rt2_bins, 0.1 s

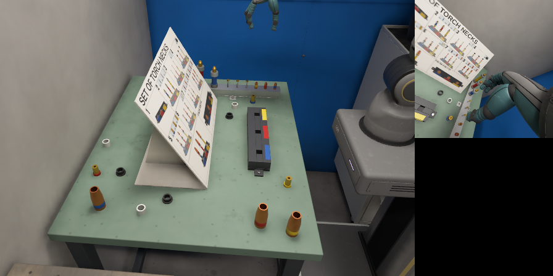R 426 -176 293, -1 0 -100, 97 -26 -1, 53, tips 13 4 105, 20 69 106, 5 71 105. Base. Camera 514 737 627, 6 -76 -64, -100 -7 0

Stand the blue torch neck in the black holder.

0 143 118 119 129 127 102 114 128 132 128 128 126 128 128 125 128 128 128 128
